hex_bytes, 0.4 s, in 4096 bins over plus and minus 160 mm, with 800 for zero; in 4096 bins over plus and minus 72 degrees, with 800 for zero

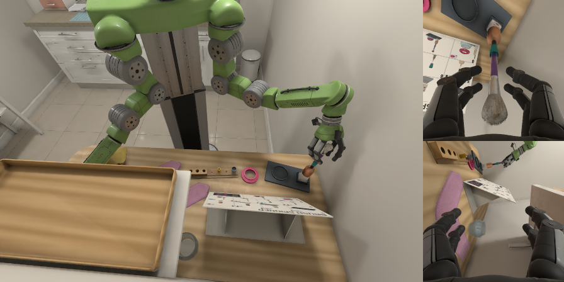R -309 733 296, 99 9 -14, 7 -99 -14, 115, tips 18 -66 147, 18 65 147, -18 65 147, -18 -65 147. L 430 658 390, 10 90 -42, 98 -1 21, 42, tips 18 29 146, 18 -29 147, -18 -29 147, -18 29 147. Base. Camera 1706, -2 81 59, 100 3 0

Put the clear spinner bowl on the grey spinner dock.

8008008008008008001728008008008008008008008008008008008008707FF78B800800800AA0800800800800800800800800800800800800800800800
